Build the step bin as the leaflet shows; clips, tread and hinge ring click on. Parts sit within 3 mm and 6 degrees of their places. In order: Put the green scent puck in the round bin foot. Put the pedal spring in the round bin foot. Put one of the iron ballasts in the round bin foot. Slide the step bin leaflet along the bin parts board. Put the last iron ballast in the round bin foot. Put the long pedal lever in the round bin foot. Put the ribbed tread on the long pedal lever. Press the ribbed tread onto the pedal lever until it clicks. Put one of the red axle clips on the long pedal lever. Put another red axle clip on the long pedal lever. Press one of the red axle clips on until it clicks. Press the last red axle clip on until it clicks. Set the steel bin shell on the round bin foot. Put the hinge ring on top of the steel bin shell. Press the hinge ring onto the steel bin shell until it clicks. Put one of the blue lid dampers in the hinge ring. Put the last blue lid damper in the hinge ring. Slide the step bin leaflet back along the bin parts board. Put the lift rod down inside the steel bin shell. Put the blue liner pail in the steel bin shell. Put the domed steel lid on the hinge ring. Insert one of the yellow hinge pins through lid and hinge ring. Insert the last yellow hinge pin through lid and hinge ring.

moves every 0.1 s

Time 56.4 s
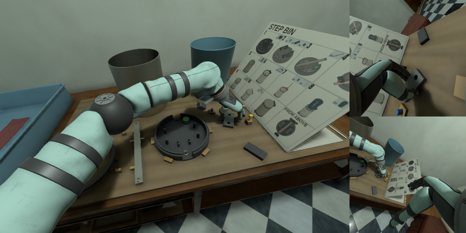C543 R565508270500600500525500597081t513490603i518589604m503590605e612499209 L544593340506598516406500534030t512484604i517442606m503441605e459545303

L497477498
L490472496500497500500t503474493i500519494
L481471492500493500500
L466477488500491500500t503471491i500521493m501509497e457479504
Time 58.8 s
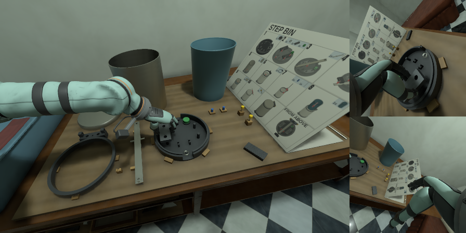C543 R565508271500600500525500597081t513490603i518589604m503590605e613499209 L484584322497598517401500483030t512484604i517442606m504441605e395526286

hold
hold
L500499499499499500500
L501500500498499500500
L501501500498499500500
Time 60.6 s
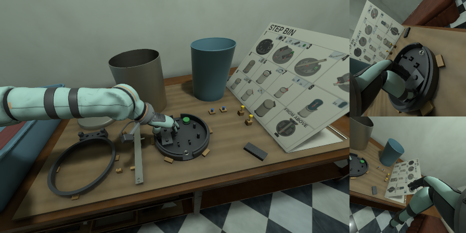C543 R565508271500600500525500597081t513490603i518589604m503590605e613499209 L484590322497599515402500482030t511484604i517442606m504441605e396529288

hold
hold
hold
hold
Lt503479495i500514496m500506499
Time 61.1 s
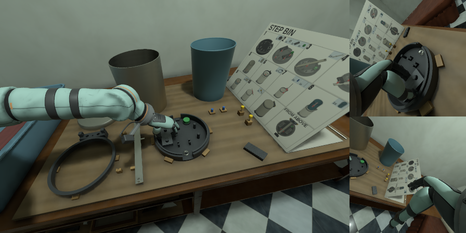C543 R565508271500600500525500597081t513490603i518589604m503590605e613499209 L484590322496599514402499482030t511484604i517442606m504441605e396529288

Lt500496500i500503500m500501500
Lt500501500i500499500m500499500
Lt500501500i500499500m500499500
Lt500502499i500498499m500498499
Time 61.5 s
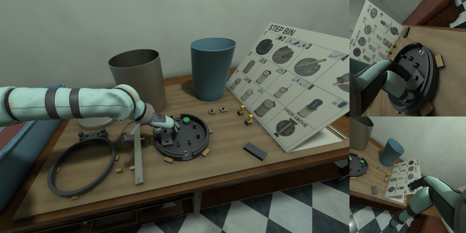C543 R565508271500600500525500597081t513490603i518589604m503590605e613499210 L484590322496599514402499482033t511486605i517440606m504440605e396529288

Li500497500m500497500
Lt501505500i500492500m500494500
Lt502505500i500494500
Lt502504500i501496500m500497500
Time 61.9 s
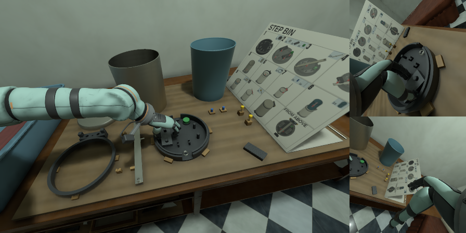C543 R565508271500600500525500597081t513490603i518589604m503590605e612499209 L485590322496599514402499482040t511487605i517434606m504435605e396529288

Lt503503500
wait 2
Lt503503499
hold
Lt504504499
hold
Lt504504500
L498496498
L498490498
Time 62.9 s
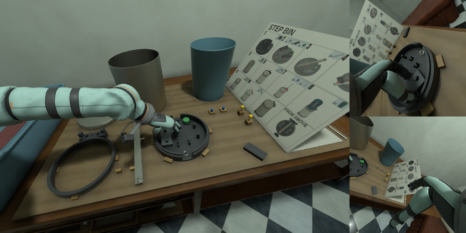C543 R565508271500600500525500597081t513490603i518589604m503590605e612499209 L485590322496599514402499482041t512487604i518433606m504434605e396529288

L498484498
L498484499
L499488499t500502500
L500493499t498498500
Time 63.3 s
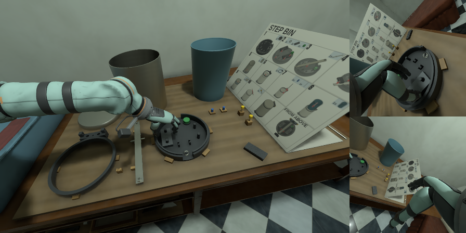C543 R565508271500600500525500597081t513490603i518589604m503590605e613499210 L484584322497599515402499482044t515490604i518433606m504434605e396527287

Lt497497500
hold
L500498499
R501500499501502501500t500504501i500496501m500496500 L499492499500498500500e501495499
